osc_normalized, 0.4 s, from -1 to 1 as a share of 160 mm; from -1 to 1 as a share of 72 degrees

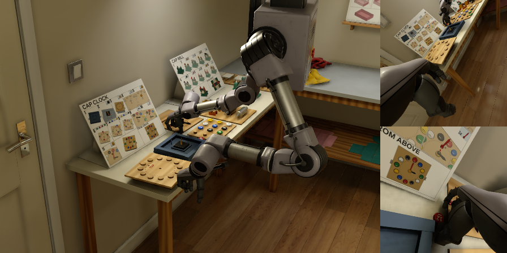R 550 -397 13, 0 0 -100, 85 -52 0, 20, tips 16 22 109, 23 71 110, 5 43 74, -11 40 66, -27 38 59. L 240 251 113, 0 0 -100, -72 70 0, 63, tips 15 -8 124, 24 -86 125, 5 -86 125, -11 -40 66, -27 -38 59. Base. Camera -193 1593 1037, 29 -86 -42, -95 -32 0

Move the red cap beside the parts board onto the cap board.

[-0.003, 0.003, -0.079, 0.000, 0.001, 0.007, 0.69, -0.001, 0.031, 0.000, 0.004, -0.032, 0.000, 0.000, 0.000, 0.000, 0.000, 0.000, 0.000, 0.000, 0.000, 0.000, 0.000, 0.000, 0.000, 0.000, 0.000, 0.000, -0.31, 0.000, 0.000, 0.000, 0.000, 0.000, 0.000, 0.000, 0.000, 0.000, 0.000, 0.000, 0.000, 0.000, 0.000, 0.000, 0.000, 0.000, 0.000]
